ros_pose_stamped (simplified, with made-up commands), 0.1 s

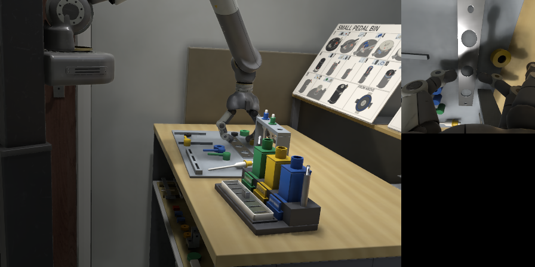R 631 -133 854, 0 0 -100, 87 -50 0, 44, tips 0 -36 162, 30 123 158, 0 31 161, -30 122 159. Base. Camera -450 -1146 1234, 64 73 -24, 76 -65 6
pose: {position: {x: 0.6306, y: -0.1335, z: 0.8540}, orientation: {x: 0.867, y: 0.499, z: 0.000, w: 0.001}}
gripper: {position: 0.0438}
thumb: {thumb_x: 0.0000, thumb_y: -0.0358, thumb_z: 0.1623}
index: {index_x: 0.0303, index_y: 0.1234, index_z: 0.1577}
middle: {middle_x: 0.0000, middle_y: 0.0313, middle_z: 0.1612}
ring: {ring_x: -0.0303, ring_y: 0.1221, ring_z: 0.1594}
base: {forward: 0.0000, left: 0.0000, turn_left: 0.000}

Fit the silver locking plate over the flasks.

pose: {position: {x: 0.6307, y: -0.1335, z: 0.8379}, orientation: {x: 0.866, y: 0.499, z: 0.001, w: 0.002}}
gripper: {position: 0.0514}
thumb: {thumb_x: 0.0000, thumb_y: -0.0386, thumb_z: 0.1599}
index: {index_x: 0.0303, index_y: 0.1243, index_z: 0.1573}
middle: {middle_x: 0.0000, middle_y: 0.0361, middle_z: 0.1626}
ring: {ring_x: -0.0303, ring_y: 0.1248, ring_z: 0.1574}
